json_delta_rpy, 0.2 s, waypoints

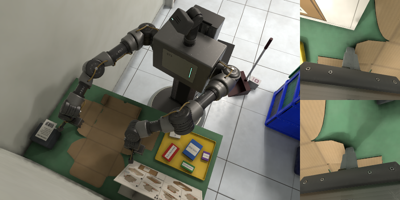R 688 -355 15, 0 0 -100, 19 -98 0, 0. L 611 33 14, 0 0 -100, 19 -98 0, 0. Base. Camera 804 280 1310, -36 -26 -90, -57 82 -1

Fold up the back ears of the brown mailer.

{"right": {"position": {"x": -0.8, "y": 7.7, "z": 18.3}}, "left": {"position": {"x": 0.7, "y": -7.0, "z": 18.5}}, "base": {"forward": -0.1, "left": 0.0, "turn_left": 0.0}}
